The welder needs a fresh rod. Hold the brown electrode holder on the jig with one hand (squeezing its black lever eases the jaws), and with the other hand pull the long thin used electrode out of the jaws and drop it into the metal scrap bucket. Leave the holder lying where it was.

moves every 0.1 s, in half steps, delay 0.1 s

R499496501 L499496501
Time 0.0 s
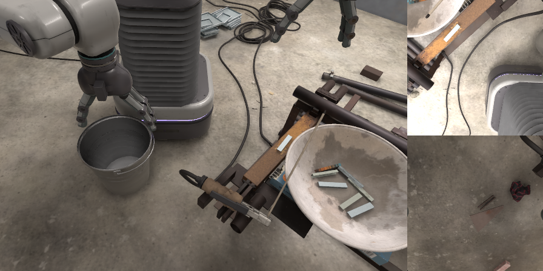C550 R460604345500600500600500505126t500425646i512574647m488574647e379551393 L560566376500600500400500495126t500575645i512426647m488426647e598478458

hold
L500496503499498501500
L500498503497494506500
L500498503497488511500e504504501
L501500501497484514500
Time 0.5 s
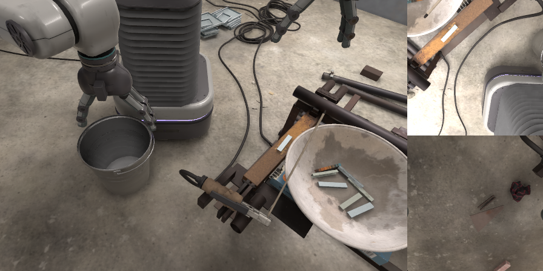C550 R460604345500600500600500505126t500425646i512574647m488574647e379551393 L560567376496600499400496491126t500575645i512426647m488426647e599479459

L503500500495480517500e509510511
L504500499495474523500e512514517
R499498501 L503498497493470527500e514518522
L503498494491466530500e519524524
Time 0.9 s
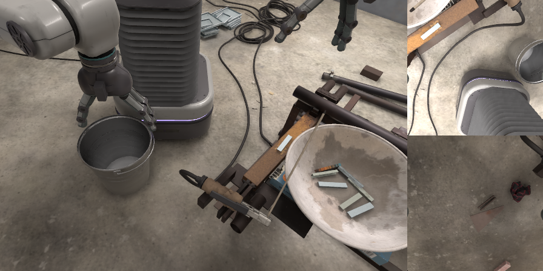C550 R460604345500600500600500505126t500425646i512574647m488574647e379551393 L561567375482598494405481475126t500575645i512426647m488426647e601481464

L504500490492462534500e520530525
L505500486494458538500e520534525
L507502482494454541500e522542527
L508500477494450544500e523548528
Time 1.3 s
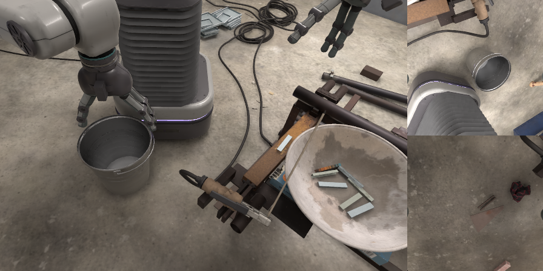C550 R460605345500600500600500505126t500425646i512574647m488574647e379551393 L562568372460589480426455450126t500575645i512426647m488426647e606487472

L511502474494448547500e523554525
L512506470498446548500e523558522
L515512467501444551500e521566515
L515520464504444551500e520572514
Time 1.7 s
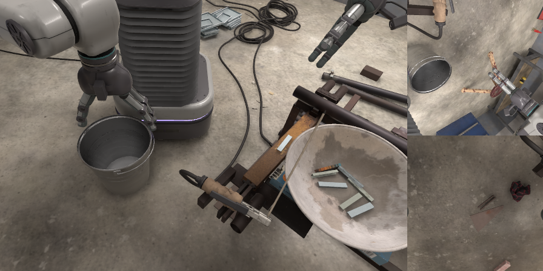C550 R460604345500600500600500505126t500425646i512574647m488574647e379551393 L565569363442568455478434428126t500575645i512426647m488426647e611501480

L514530463508442555500e517578505
L512542464512444556500e514580500
L507554465518446553500e511582491
L498564467522448552500e510580484
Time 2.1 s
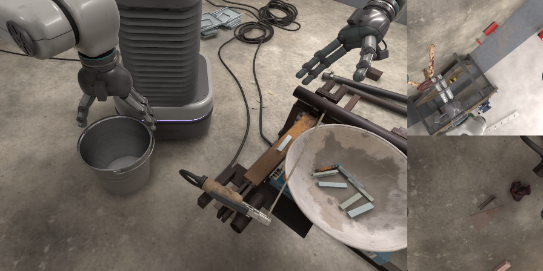C550 R460605345500600500600500505126t500425646i512574647m488574647e379551393 L568577355441550437531442425126t500575645i512426647m488426647e614513482

L488578472528450549500e502580477
L477590475533452549500
L464598477538454548500
L452610478547454549500e491568446
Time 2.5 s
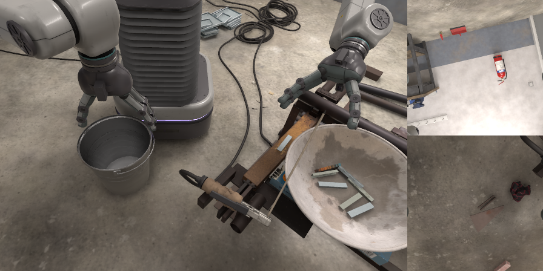C550 R460605345500600500600500505126t500425646i512574647m488574647e379551393 L564595348448545427573479435126t500575645i512426647m488426647e615528477

L439612477555454550500
L428608477559454549500
L419608483562454546500
L416598483563454541500e466540403
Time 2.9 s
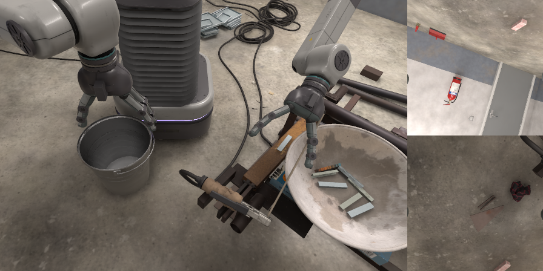C550 R460605345500600500600500505126t500425646i512574647m488574647e379551393 L551621342454557432589533467126t500575645i512426647m488426647e612542464

L421580487560456533500e462522402
L426568490558458526500e457510403
L435558495554460516500e456502407
L443550501551462511500e453494410
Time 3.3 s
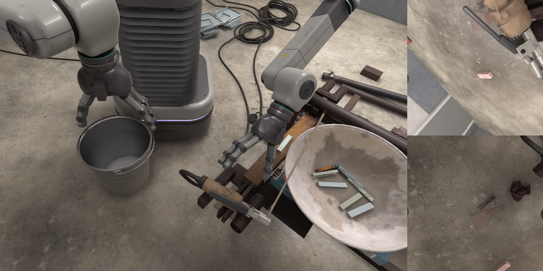C550 R460604345500600500600500505126t500425646i512574647m488574647e379551393 L532641340460576449579557523126t500575645i512426647m488426647e602548440

L456542505545464505500e453488419
L466530506538466501500e454482427
L476524507534468497500e455480434
L486516506530470492500e457478441
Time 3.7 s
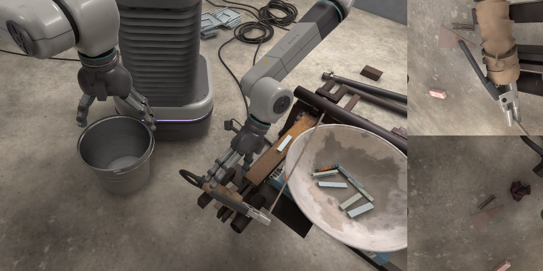C550 R460604345500600500600500505126t500425646i512574647m488574647e379551393 L526649341468587463569548555126t500575645i512426647m488426647e595545428

L493510504525472491500e460478447
L497504503520476491500e464480457
L500502503514480491500e467484465
L501498501510484493500
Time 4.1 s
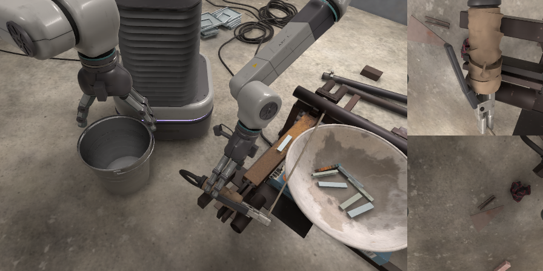C550 R460605345500600500600500505126t500425646i512574647m488574647e379551393 L525652341480594474558533575126t500575645i512426647m488426647e588540418

L503498503508490494500e477490478
L501500504504494496500
L501496501503496497500
hold
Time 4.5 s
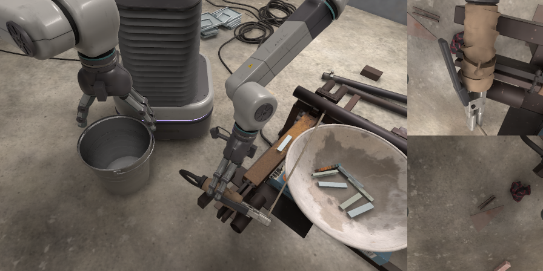C550 R460605345500600500600500505126t500425646i512574647m488574647e379551393 L526653342485596478553527580126t500575645i512426647m488426647e584538415

hold
hold
L499498501
hold
L499496501
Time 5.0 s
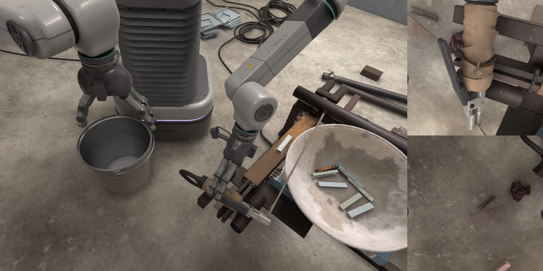C550 R460604345500600500600500505126t500425646i512574647m488574647e379551393 L526653342486597478553526581126t500575645i512426647m488426647e584537414

L497494503
hold
hold
L499498501t500499500i500501500m500501500
Rt500506500i500494500m500494500 L491508494497500500500t500494500i500506500m500506500
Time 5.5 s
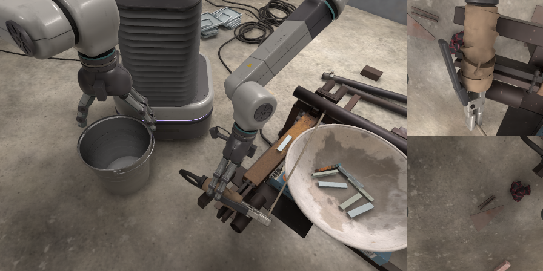C550 R460604345500600500600500505126t500425646i512574647m488574647e379551393 L525652342485597478553526581126t500575645i512426647m488426647e584537414

Rt500512500i500489500m500489500 L486522489t500488500i500512500m500512500e480538492
Rt500511500i500489500m500489500 L486536486t500488500i500512500m500512500e473548491
Rt500510499i500490499m500490499 L487546487t500490500i500511500m500511500e464542485
Rt500507500i500489500m500489500 L487548487t500493500i500511500m500511500e460538481
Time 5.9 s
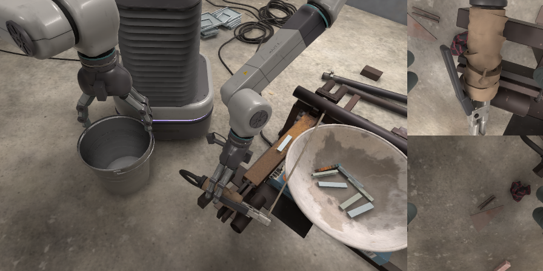C550 R460605345500600500600500505111t500435646i512564647m488564647e379551393 L523658340485596477553527581110t500564646i512437647m488437647e581543413

Rt500506500i500489500m500489500 L491548489t500495500i500511500m500511500e460538484
Rt500505500i500488500m500488500 L493546490t500495500i500511500m500511500e460536486
Rt500506500i500489500m500489500 L493538490t500494500i500510500m500510500
Rt500507500i500489500m500489500 L494530494t500493500i500504500m500504500
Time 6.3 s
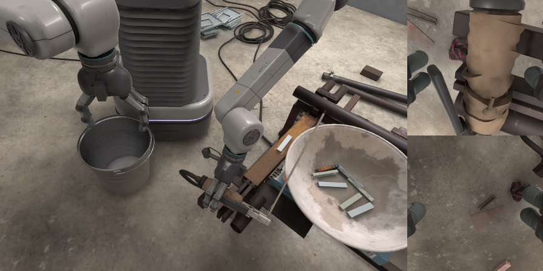C550 R460604345500600500600500505091t500443646i512551647m488551647e379551393 L521669336485596477553527580090t500557646i512450647m488450647e574550411

Rt500508500i500488500m500488500 L496522496t500492500i500504500m500504500
Rt500509500i500488500m500488500 L497510497i500500499m500500499
Rt500509500i500489500m500489500 Lt500496500i500507500m500507500
Rt500509500i500495500m500495500 Lt500501500i500501500m500501500
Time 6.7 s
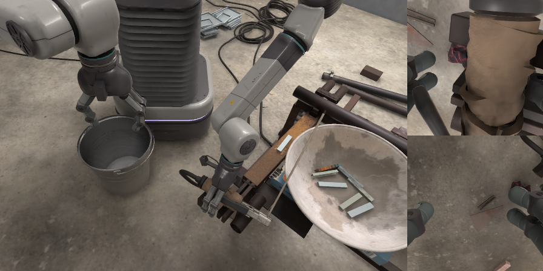C550 R460605345500600500600500505068t500452646i512537647m488537647e379551393 L520675335485596477553527580076t500549646i512455647m488455647e570554410

Rt500509500i500496500m500496500 Lt500497499
Rt500511500 Lt500491499i500506499m500506499
Rt500503499i500495499m500495499 Lt500499500i500499500m500499500
R500496503t500512497i500489497m500489497 Lt500499500
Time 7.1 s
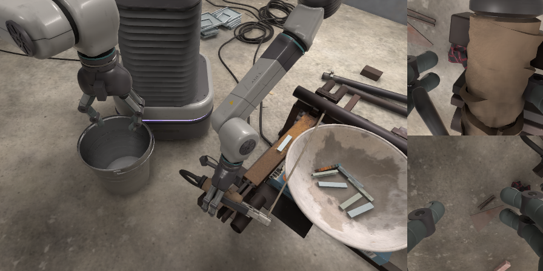C550 R460604345500600500600500505049t500465646i512531647m488531647e379551393 L520675335485596477553527580066t500543645i512460646m488460646e570554410

R499494504t500503500i500499500m500499500 L501496504t500502500
Rt500508499i500497500m500497500
Rt500499501i500505501m500505501
hold
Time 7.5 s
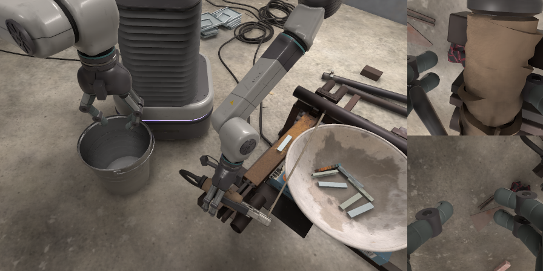C550 R460604346500600500600500505037t500472645i512526646m488526646e379551393 L520675335485596477553527580070t500544645i512457647m488457647e570554410

Rt500497501
Lt500495500i500505500m500505500
hold
Lt500495500i500505500m500505500
Lt500495500i500505500m500505500
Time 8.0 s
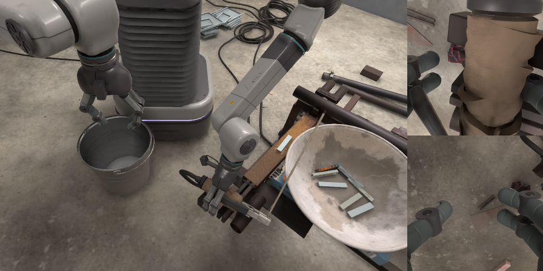C550 R460604345500600500600500505043t500469646i512529646m488529646e379551393 L520675335485596477553527580064t500541645i512460647m488460647e570554410

Lt500495500i500505500m500505500
Lt500495500i500505500m500505500
Lt500499500i500505500m500505500
Lt500501500i500505500m500505500
